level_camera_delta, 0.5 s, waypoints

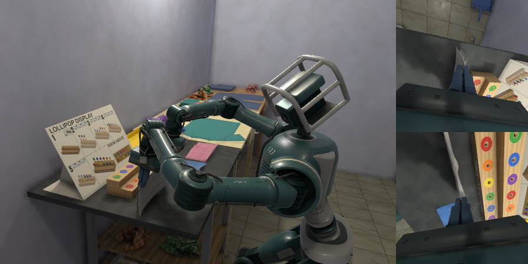R -97 535 1156, -18 98 6, -94 -19 30, 2. L -159 535 967, -18 98 7, -94 -19 29, 2. Base. Camera 659, 2 33 94, 100 -7 0

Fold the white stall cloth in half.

R476483508502500507498 L476483507502500507498
